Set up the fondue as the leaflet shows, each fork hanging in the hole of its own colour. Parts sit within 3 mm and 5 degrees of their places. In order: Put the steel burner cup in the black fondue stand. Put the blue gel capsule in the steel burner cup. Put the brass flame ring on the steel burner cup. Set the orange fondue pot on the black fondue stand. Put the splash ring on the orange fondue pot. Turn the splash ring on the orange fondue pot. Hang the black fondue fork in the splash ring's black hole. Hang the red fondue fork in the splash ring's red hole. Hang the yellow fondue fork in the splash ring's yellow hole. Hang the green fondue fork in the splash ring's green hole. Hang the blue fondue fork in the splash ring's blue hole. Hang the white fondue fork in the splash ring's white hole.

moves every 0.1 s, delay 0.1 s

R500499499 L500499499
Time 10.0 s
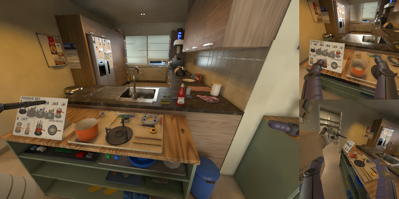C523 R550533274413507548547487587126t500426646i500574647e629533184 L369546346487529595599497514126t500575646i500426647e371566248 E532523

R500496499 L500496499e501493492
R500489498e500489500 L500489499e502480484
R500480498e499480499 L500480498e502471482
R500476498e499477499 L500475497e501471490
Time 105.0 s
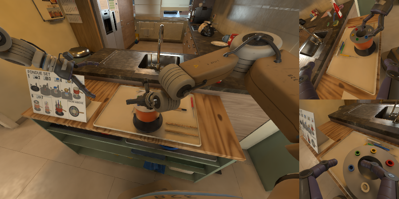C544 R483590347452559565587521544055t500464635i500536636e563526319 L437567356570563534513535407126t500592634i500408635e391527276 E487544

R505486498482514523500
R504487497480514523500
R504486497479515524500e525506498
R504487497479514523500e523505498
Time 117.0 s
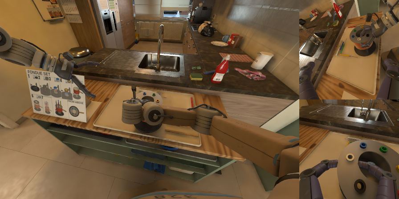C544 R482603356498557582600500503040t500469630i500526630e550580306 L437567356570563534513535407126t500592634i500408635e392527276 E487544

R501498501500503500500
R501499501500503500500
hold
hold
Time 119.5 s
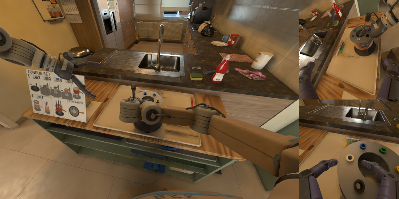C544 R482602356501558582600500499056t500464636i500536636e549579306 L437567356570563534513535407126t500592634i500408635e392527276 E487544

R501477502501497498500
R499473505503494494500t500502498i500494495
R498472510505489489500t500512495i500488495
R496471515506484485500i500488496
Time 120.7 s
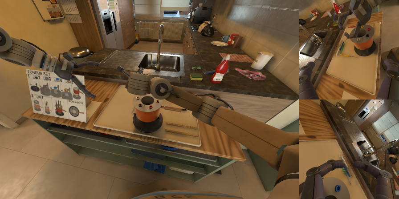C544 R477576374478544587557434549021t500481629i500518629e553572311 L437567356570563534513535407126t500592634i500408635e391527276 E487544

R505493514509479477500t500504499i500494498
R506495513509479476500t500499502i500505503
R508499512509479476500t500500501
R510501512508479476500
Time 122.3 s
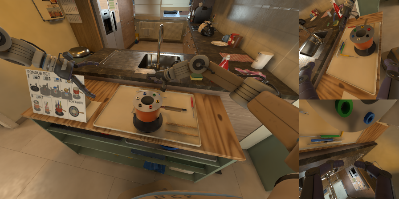C544 R504593389445562556417450475022t500480630i500519631e584557316 L437567356570563534513535407126t500592634i500408635e391527276 E487544

R541528495508473483500
R544530493508472483500
R545532490507472485500
R546533488507472487500
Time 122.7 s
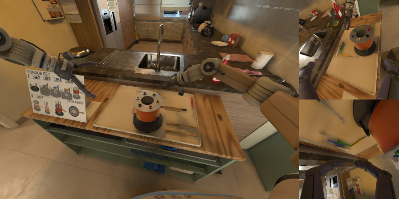C544 R521606387442570541425475438022t500480630i500519631e593555313 L436567356570563534513535407126t500592634i500408635e391527276 E487544

R547533486507472489500
R547533484507473491500
R545534483507474493500
R542534483507476495500
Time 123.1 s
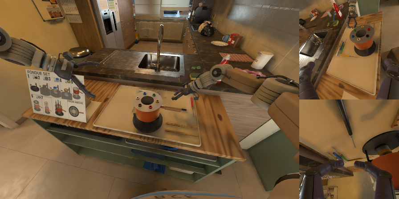C544 R541621381439576525453491412022t500480630i500519631e598554311 L436567356570563534513535407126t500592634i500408635e391527276 E487544

R532530485506481497500
R522526488504486498500
R512519491502492498500
R504510495501497499500
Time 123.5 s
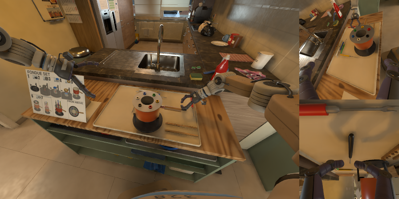C544 R554634376437576515476499403022t500480630i500519631e595556311 L436567356570563534513535407126t500592634i500408635e391527276 E487544

R500504496
hold
hold
hold
hold
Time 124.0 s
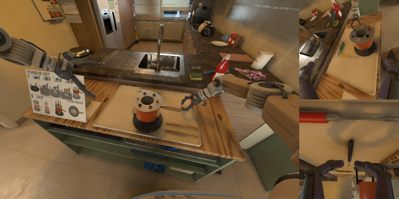C544 R555636375437577514477500403022t500480630i500519631e594558312 L436567356570563534513535407126t500592634i500408635e391527276 E487544

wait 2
R498498496
R497497496
hold
R498498497
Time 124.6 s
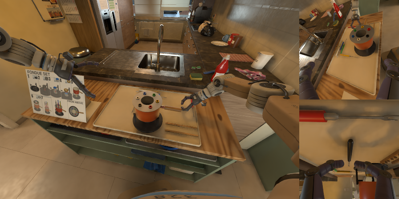C544 R554636375437577515477500403022t500480630i500519631e594558312 L436567356570563534513535407126t500592634i500408635e391527276 E487544

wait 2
R499503497
R499508496
R499515496
R499518497
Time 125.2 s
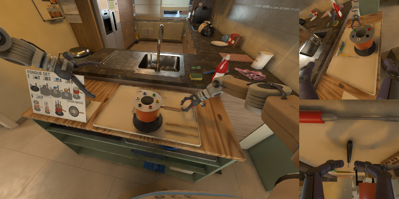C544 R554638375437577514477500403022t500480630i500519631e593559312 L436567356570563534513535407126t500592634i500408635e391527276 E487544

R499515497
R499508497
R500502497
R499500497
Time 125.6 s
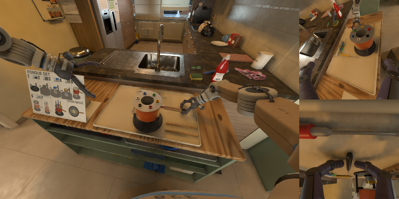C544 R554645375437577514477500403022t500480630i500519631e588563312 L436567356570563534513535407126t500592634i500408635e391527276 E487544

hold
hold
R499498497500499500500
hold
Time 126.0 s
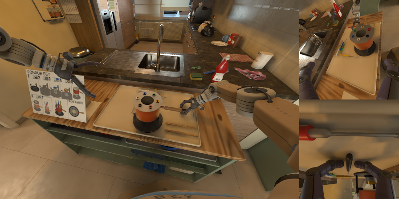C544 R554645375437577514477500403022t500481630i500519630e588563313 L436567356570563534513535407126t500592634i500408635e391527276 E487544

hold
hold
R499499497t500499501
Rt500505500i500495500
hold
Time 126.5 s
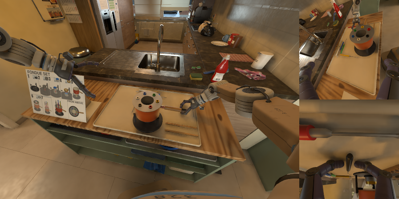C544 R554645375437577514478500402022t500481630i500519630e587563313 L436567356570563534513535407126t500592634i500408635e391527276 E487544

hold
Rt500503500i500495500
R500499496
Rt500502501i500495501
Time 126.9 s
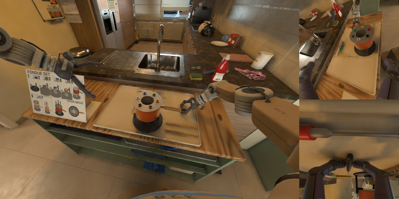C544 R554645375437577514478500402012t500486629i500514630e587564313 L436567356570563534513535407126t500592634i500408635e391527276 E487544

Rt500500499i500496498
Rt500506495i500488492
R499500497t500512491i500480485
Rt500513492i500480486
Rt500513493i500481488
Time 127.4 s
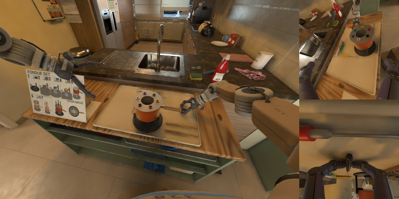C544 R554645375437577514478500402008t500486628i500511629e587564313 L436567356570563534513535407126t500592634i500408635e391527276 E487544

Rt500514492i500478486
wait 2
R499497496
R499495496
R499490497t500513493i500480487
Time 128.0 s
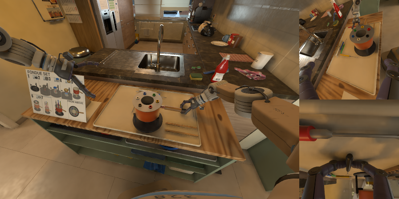C544 R554645375437577514478500402008t500487629i500511630e587564313 L436567356570563534513535407126t500592634i500408635e391527276 E487544

R498484498501500500500t500509495i500485491
R494477501503499500500t500506497i500490494
R489471505505496499500
R481464510508492499500
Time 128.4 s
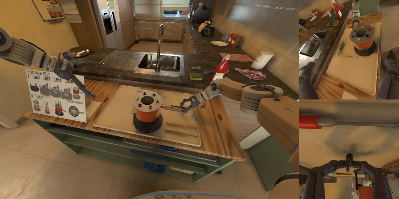C544 R553640376437576515479502402008t500487629i500511630e591560312 L436567356570563534513535407126t500592634i500408635e391527276 E487544

R473458515511489498500
R468455516513487498500
R465451516516485497500
R466449513518484497500
